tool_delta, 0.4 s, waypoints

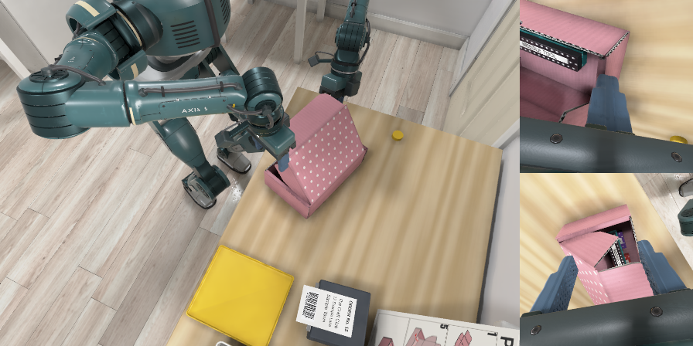R 0 647 386, 7 100 3, -64 3 77, 65. L 169 776 578, -10 90 -42, 72 36 59, 0. Base. Camera 865, -3 88 47, 100 4 0

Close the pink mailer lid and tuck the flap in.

R441518482492508490500 L502504509500500500500 B500500500
